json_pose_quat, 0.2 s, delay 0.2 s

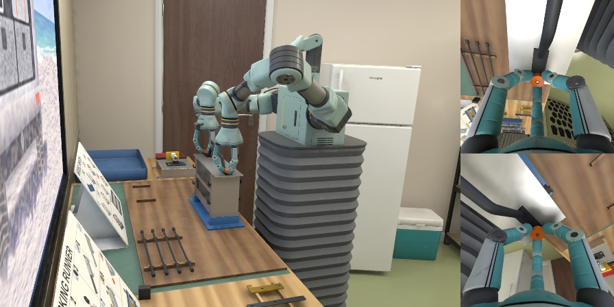R 409 -141 232, 0 0 -100, 32 -95 0, 21, tips 0 -19 147, 16 9 147, -16 9 147. L 405 152 231, 0 0 -100, -78 -63 0, 19, tips 0 17 147, 15 -8 147, -16 -9 146. Base. Camera 814 1435 611, -30 -93 -23, -95 30 4
{"right": {"position": [0.409, -0.141, 0.232], "rotation": [0.002, 0.987, 0.163, 0.000], "gripper": 0.021, "thumb": [0.000, -0.019, 0.147], "index": [0.016, 0.009, 0.147], "middle": [-0.016, 0.009, 0.147]}, "left": {"position": [0.405, 0.152, 0.231], "rotation": [0.002, 0.903, -0.430, 0.002], "gripper": 0.019, "thumb": [0.000, 0.017, 0.147], "index": [0.015, -0.008, 0.147], "middle": [-0.016, -0.009, 0.146]}, "base": [0.000, 0.000, 0.000]}

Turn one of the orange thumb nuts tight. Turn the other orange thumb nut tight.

{"right": {"position": [0.410, -0.141, 0.232], "rotation": [0.001, 0.998, 0.065, -0.001], "gripper": 0.004, "thumb": [0.000, -0.011, 0.143], "index": [0.004, 0.003, 0.141], "middle": [-0.004, 0.002, 0.141]}, "left": {"position": [0.406, 0.152, 0.231], "rotation": [0.002, 0.855, -0.518, 0.001], "gripper": 0.004, "thumb": [0.000, 0.009, 0.144], "index": [0.007, -0.004, 0.143], "middle": [-0.008, -0.004, 0.143]}, "base": [0.000, 0.000, 0.001]}
